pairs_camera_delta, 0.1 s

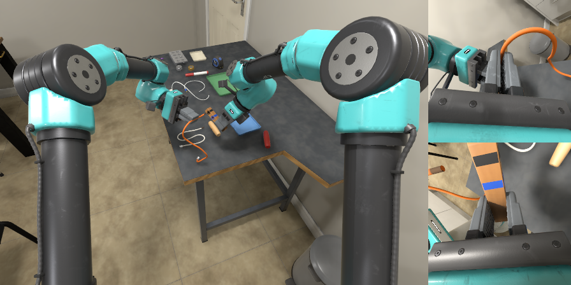R 29 -70 797, -58 54 61, 50 -36 79, 21. L -71 -80 723, 81 53 -26, -32 77 55, 4. Camera 1500, 0 -68 -74

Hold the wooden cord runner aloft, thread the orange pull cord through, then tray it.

R: position x=+0 y=+0 z=+0 grip=-20 | L: position x=+0 y=+0 z=+0 grip=-4
